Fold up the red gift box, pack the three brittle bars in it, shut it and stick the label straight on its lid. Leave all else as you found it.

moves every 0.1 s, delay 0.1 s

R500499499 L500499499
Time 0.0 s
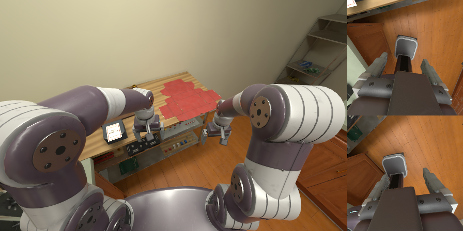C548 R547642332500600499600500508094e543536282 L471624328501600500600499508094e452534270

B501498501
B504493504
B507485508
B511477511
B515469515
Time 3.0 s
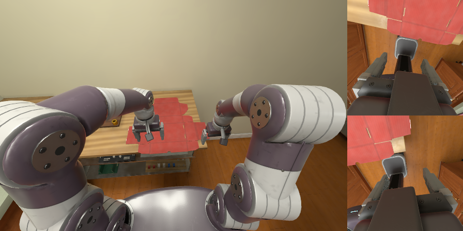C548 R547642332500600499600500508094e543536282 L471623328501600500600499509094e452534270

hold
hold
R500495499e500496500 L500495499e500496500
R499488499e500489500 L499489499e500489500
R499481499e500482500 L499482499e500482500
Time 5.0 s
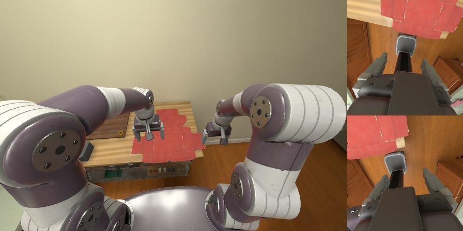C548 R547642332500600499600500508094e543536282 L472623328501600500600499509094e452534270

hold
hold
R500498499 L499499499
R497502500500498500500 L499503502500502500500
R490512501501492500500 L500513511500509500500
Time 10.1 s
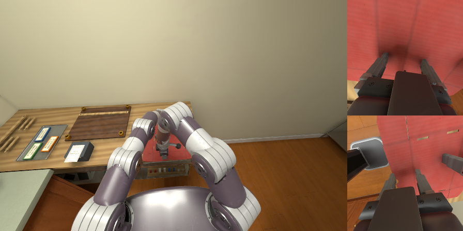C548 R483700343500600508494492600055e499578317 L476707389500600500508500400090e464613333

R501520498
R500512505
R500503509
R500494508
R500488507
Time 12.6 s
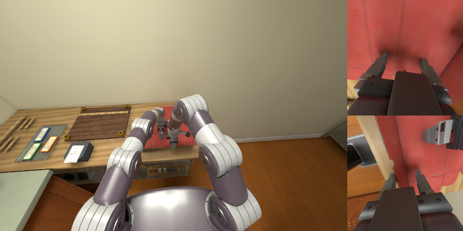C548 R498693359499600507494493600055e512575323 L474706392501600502507502400091e463613331

R506501510501501500500 L500511499
R511504523501501499500
R511513534
R509523537
R505527529
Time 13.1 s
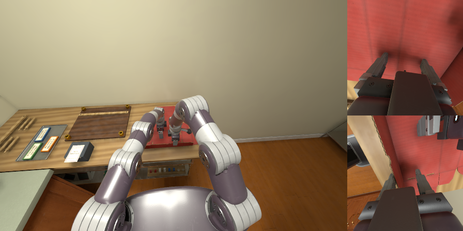C548 R501696368499600507495493600055e515580328 L473707394501600501507501400091e462618333

R503524517
R505513500501500500500
R510504485499500499500
R519498472497500499500
R526491464496500499500
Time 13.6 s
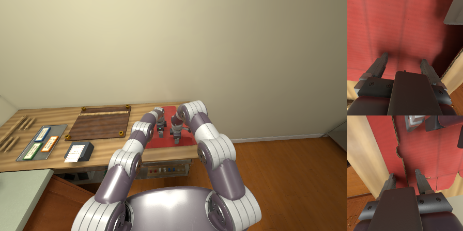C548 R504703373499600505495495600055e517588333 L473707394501600501507501400091e462619333

R533492462497500499500
R539498465498500499500
R541506473
R538512481
R530514489
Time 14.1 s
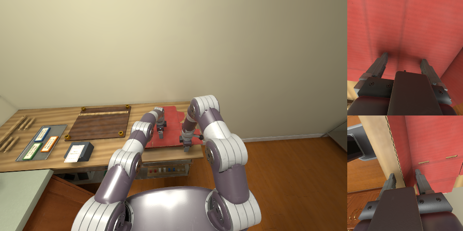C548 R521702356500600501495499600055e526579330 L473707393501600500507500400091e462618333

R521512495
R511507497
hold
hold
hold
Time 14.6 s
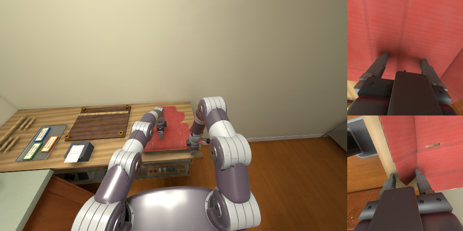C548 R530707353500600501495499600056e532582332 L473707393501600500507500400091e462618332

R500494498 L500509491
R500487496 L501509482501500501500
R501485492 L502509473
R501488487500499500500 L502509470
R501491485 L502509471500499501500
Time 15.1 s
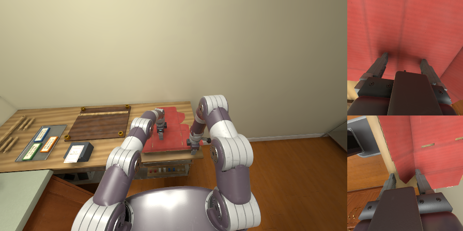C548 R530703351500600501495499600055e532578329 L474707388500600500507500400089e463610331

R501493488 L501509475
R501496493 L500508483
hold
hold
hold
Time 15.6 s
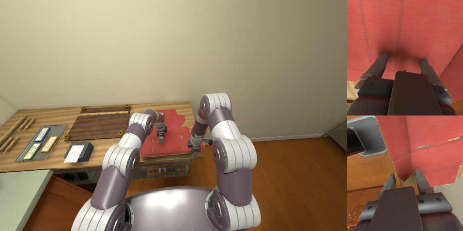C548 R531700347500600501494499600055e533575327 L474707381500600500508500400090e464603330

hold
hold
R499499499
hold
R499499499
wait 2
R489498497501499500500 L499500495
R478497496503498500500 L499494497
R471496495504498500500 L497493510500499500500
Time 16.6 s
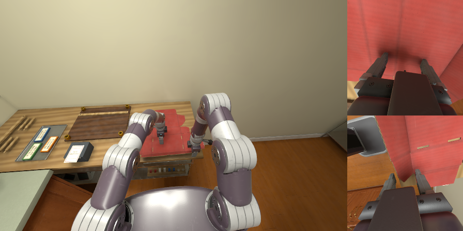C548 R529700346500600501494499600055e531575327 L474707380500600500508500400091e464602330

R470496494504499500500 L495495522500498500500
R469496496503499501500 L495503517
R469496497502499501500 L498509507
R470496497 L500511500
R473495500501500500500 L500510498
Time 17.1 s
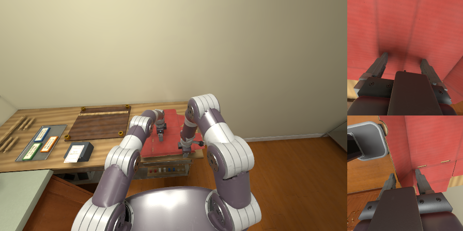C548 R514698345499600507491493599055e520573322 L473707387500600499510499400090e463609331

R480492512
R488489526 L500510497
R493492539
R493499545
R494511544
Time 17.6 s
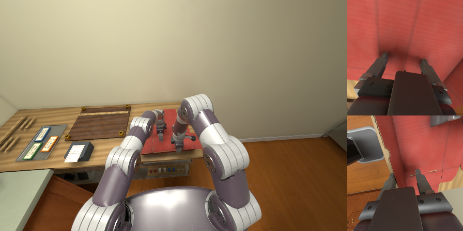C548 R505694355500600507491493599055e516573324 L473707388500600500510500400090e463610333

R495522539
R497527527
R499524515
R504516502501500501500
R510510490500500500500
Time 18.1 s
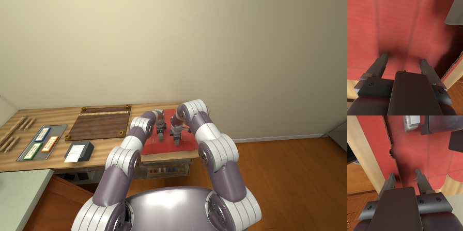C547 R503701371500600505491495599057e516586332 L473707389500600500510500400090e462611333

R520504476498500500500
R529498465497500499500
R537495463498500500500
R542499467499500500500
R543507475
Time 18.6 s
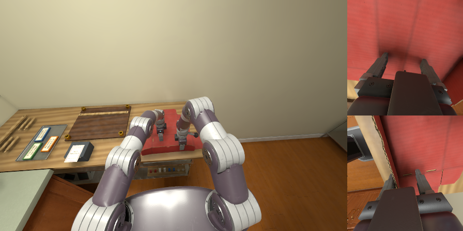C548 R513701358500600501491499600055e521580329 L473707388500600500510500400090e463610333

R540513483
R531514491
R521512496
R510506499
R504502499
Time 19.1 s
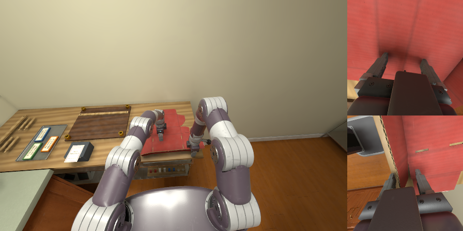C548 R530706350499600500491500600055e533581331 L473707388500600500510500400090e462610332

hold
R500500500
hold
hold
R500500501
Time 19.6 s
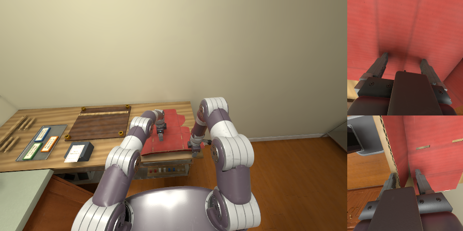C548 R532707350500600500491500600055e533582331 L473707388500600500510500400090e462610332

hold
R500500501
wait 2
R499499514
R497498528499500499500
R493498540
R487499544500500500500
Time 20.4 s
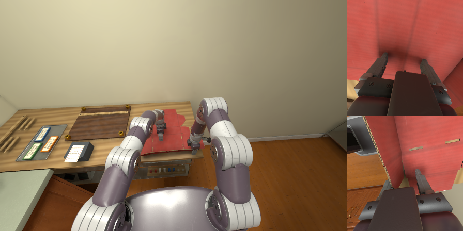C548 R531706356500600500491500600055e533583332 L473707388500600500510500400090e462610333

R474499538
R461499527
R453500509
R452500493
R462500481
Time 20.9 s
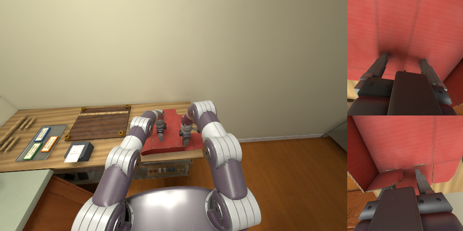C548 R517706371501600499491501600055e524590335 L473707388500600500510500400090e462610332

R476500479
R491497496500504501500
R502494517500510501500
R509491534500519500500
R514491539500527500500
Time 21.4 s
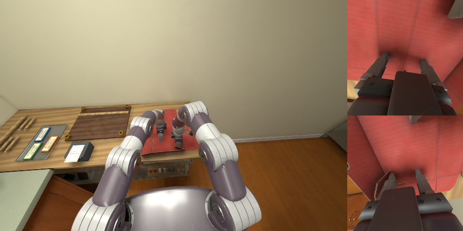C548 R506705369500600500497500600055e518589333 L473707388500600500510500400090e463610333

R517492535500533500500
R518493527500536501500
R517494522500537501500
R516494521500537501500
R516496520499537501500
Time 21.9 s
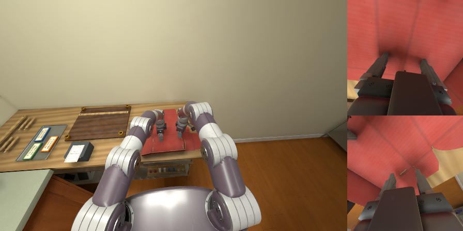C548 R514701385500600499553501585055e524594337 L473707388500600500510500400090e462610332

R515496519499537502500
R514497519499537503500
R513499518499537504500
R512508517499533503500
R509517514499526503500
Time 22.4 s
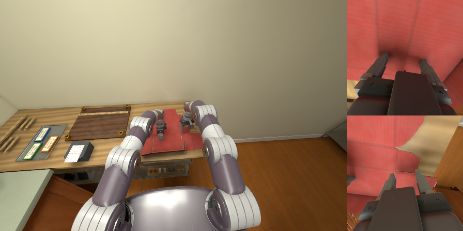C548 R522700394495600499594505534055e531600340 L473707388500600500510500400090e462610332

R505521508499515502500
R502520503500506501500
R500515500
R499510500
hold
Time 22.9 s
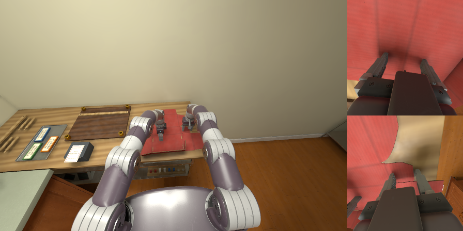C548 R525709398492600499599508508055e534612341 L473707388500600500510500400090e462610332

hold
R495502500 L500512497
R491501500
R491498500 L500513497
R494495500
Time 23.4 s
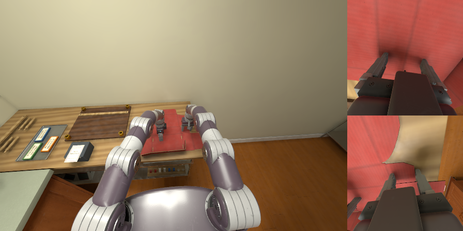C548 R523709398493600499599507508056e532613342 L473707388500600500510500400090e462611333

R493486500
R489478499
R481472498
R474471497
R465477497
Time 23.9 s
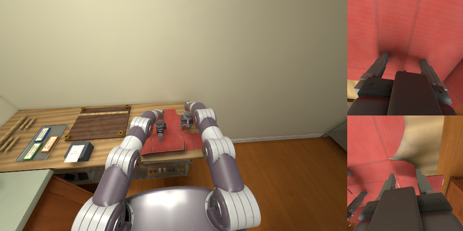C548 R520700398494600500599506508057e530605341 L472707388500600500510500400090e462611333

R460486496499499502500
R458497496499499505500
R459508496499499508500
R462520496499499513500
R467529497498499516500
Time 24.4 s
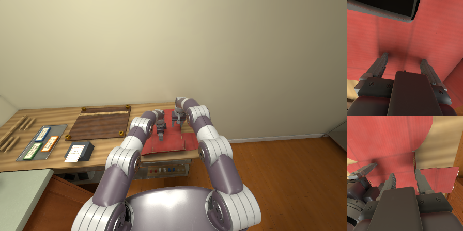C547 R503692397490600499599510509054e522601340 L473707389500600500509500400090e463611333

R478532498498500515500
R487523499500500511500
R502507490501499503500
R515492479501499496503
R525486469501500493500
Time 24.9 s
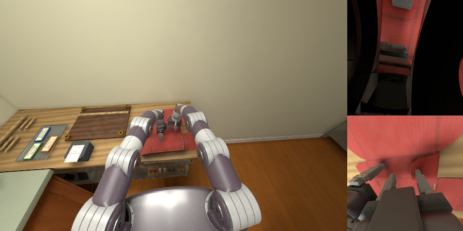C548 R494703394473596497596527509055e522609339 L473707388500600500509500400090e462610332

R531490465500500492500
R540494473500500492500
R550497484500500493508
R556499493499500495500
R558500497499500496506
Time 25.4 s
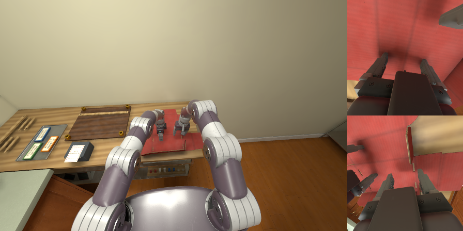C548 R511698380484599499598515509066e528589336 L473707388500600500510500400090e463611333

R558501497500500495500
R556503496500500495507
R547511497500500496500
R535521498500499497503
R519525498
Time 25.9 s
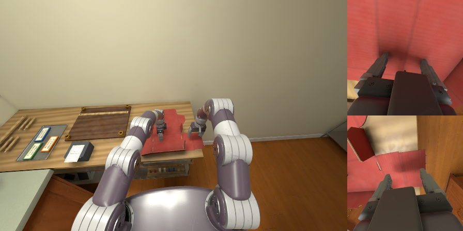C548 R539700378490600500599510509079e543587336 L473707388500600500510500400090e462611333

R507522500
R501517501
R500512501
R500507500
hold
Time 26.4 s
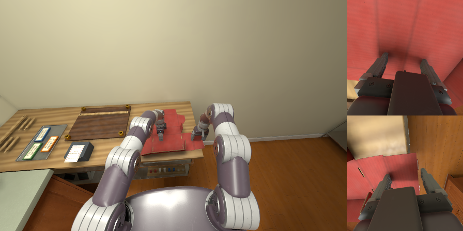C548 R544709377492600499599508510082e545595338 L473707388500600500510500400090e462610333

hold
R493501499
R487498498
R489496499
R494493501
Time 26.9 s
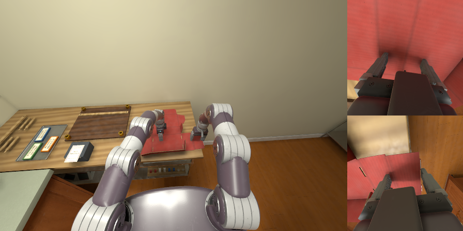C548 R541709377492600499599508509083e544595338 L473707388500600500510500400090e462611333

R493486500500500500500
R490478500
R484474499
R482477499
R496496500
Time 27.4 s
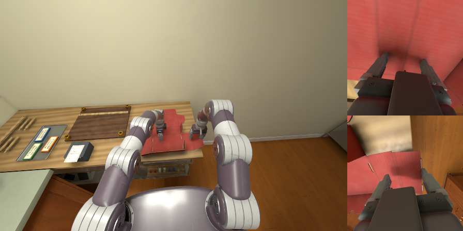C548 R539701377494600500599506509084e541587336 L472707388500600500510500400090e462611333

R512518502
R517530503
R511528503
R501517501
R492504499
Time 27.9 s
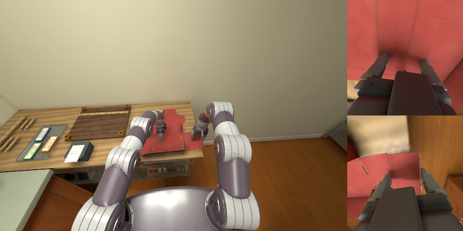C548 R543708377493600499599507509082e544593337 L473707388500600500509500400090e462610333

R489487499
R488474500
R480463499
R473457498
R466456497499500501500
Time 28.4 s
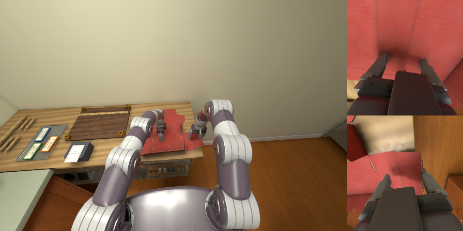C548 R537700377493600500599507509083e541586335 L472707388500600500510500400090e462611333

R461460496499500502490
R455467496499500505500
R451475495499499508487
R448487495498499511500
R449499495498500513486
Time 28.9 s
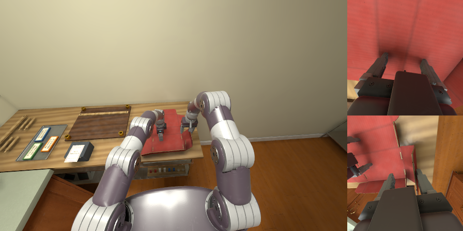C548 R517681375487599499599513509060e531573329 L473707388500600500510500400090e462611333

R456509496498500512500
R467510498499500509494
R479495498499500504500
R488476499500500499500
R489467500501500494500
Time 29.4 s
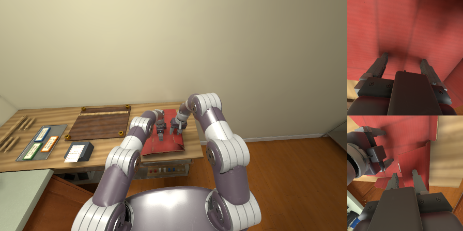C548 R498681373473596497596527509040e525575328 L473707388500600500510500400090e462610333

R489472500501500492503 L500511497
R498497503500500492500 L500504497
R510527506500500492506 L499496496
R515547505501500492500e494528518 L494484489e500493499
R512552502502500492507 L487472481501500500483
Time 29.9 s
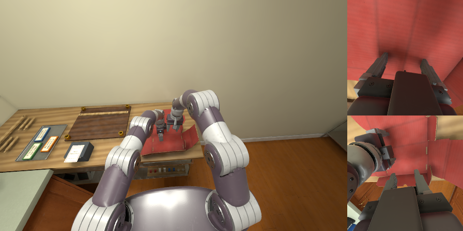C548 R497676373485599498598515509049e521572325 L473707387500600500510500400091e463609331

R507553499502500492500 L479463468
R504551498502500493506 L474461459500500500465
R502542499501500494500 L470465455
R502534500501500495503 L468472452
R501524501 L467478449
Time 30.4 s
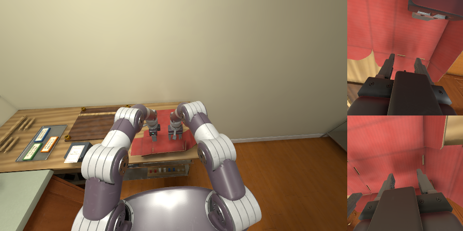C548 R500703374498600499600502509062e516591332 L462691372500600501510501400056e456585322

R501517500 L469484447
R501512499 L475499446
R501511498 L481516450
R501512499 L488535469
L494546491499500500500
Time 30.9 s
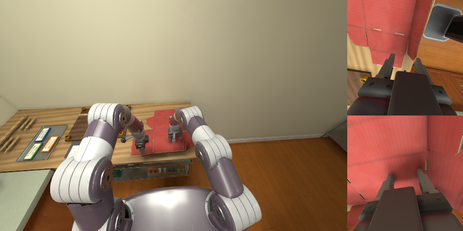C548 R500709376500600500600500509065e515598335 L448688347500600501510501400056e448571312

L498543502
L499532503
L500516502
hold
L501500501
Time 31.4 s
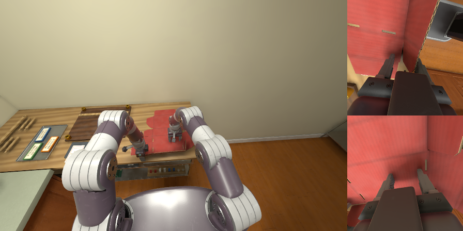C548 R500709375500600500600500509065e515598335 L446706345500600500510500400056e447585318

hold
L500500501
hold
L500500502
L500500503
hold
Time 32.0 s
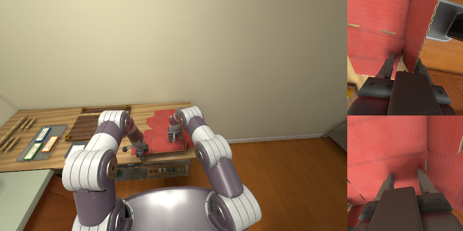C548 R500709376500600500600500509065e515598335 L446706345500600500510500400056e447585318

hold
hold
L497497514
L495496527
L497498540
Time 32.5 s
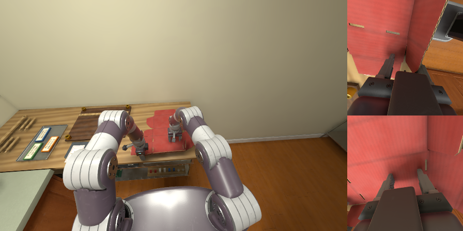C547 R500709376500600500600500509065e515598335 L445705349500600500510500400056e446585319

L504501545
L519502542
L533501533
L544500517
L547500503
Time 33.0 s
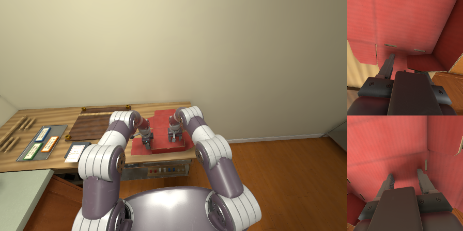C548 R501709375500600500600500509065e515598335 L454705367500600500510500400056e451593325

L539500490
L527500486500499500500
L510498499500495500500
L496495517500490499500
L484492531500481499500
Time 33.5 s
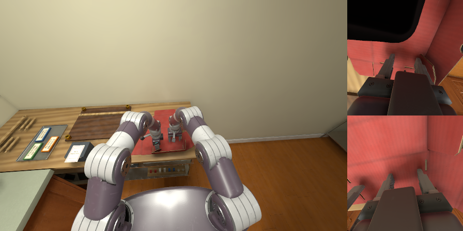C547 R500709376500600500600500509065e514598335 L468704366499600500514501401056e461592324

L478491536500473500500
L476493532500467500500
L477494525500464500500
L479495519500463500500
L480495517500463500500
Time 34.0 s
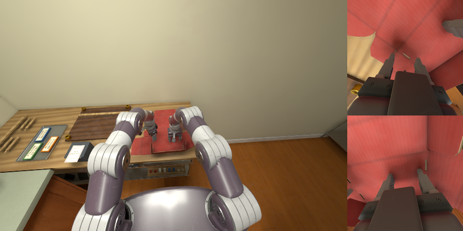C548 R500709375500600500600500509065e515598335 L457700380500600500563500422056e454597328

L481496517500463499500
L482496517500463498500
L483498516499462497500
L484500516499463496500
L486509514499468496500
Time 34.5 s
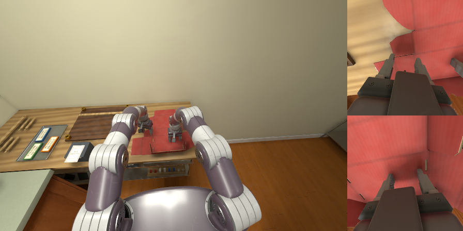C548 R500709375500600500600500509065e515598335 L447698388504600499598496479056e447603331

L488517512500474498500e490522506
L493522507500484499500
L498520503
L500515501
L501510501
